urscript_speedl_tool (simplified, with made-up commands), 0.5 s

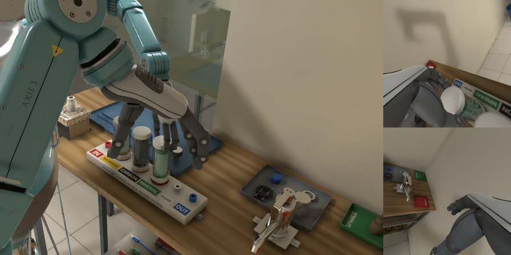R -20 305 404, 0 100 0, 100 0 2, 96, tips 15 -12 123, 21 106 124, 4 106 125. L -24 594 852, 0 100 1, -50 -1 87, 61, tips 15 -9 125, 24 -84 126, 6 -85 125. Base. Camera 771, 5 53 84, 99 -10 0

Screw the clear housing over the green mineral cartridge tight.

right: speedl(in_tool([0.000, 0.000, 0.000, 0.00, 0.00, 0.00]), a=5)
right: rq_move(0)
right: set_thumb([0.000, 0.000, 0.000])
right: set_index([0.000, 0.000, 0.000])
right: set_middle([0.000, 0.000, 0.000])
left: speedl(in_tool([0.001, -0.001, -0.001, 0.01, 0.01, -1.11]), a=5)
left: rq_move(94)
left: set_thumb([0.000, 0.000, 0.000])
left: set_index([0.000, 0.000, 0.000])
left: set_middle([0.000, 0.000, 0.000])
set_base([0.000, 0.000, 0.000])
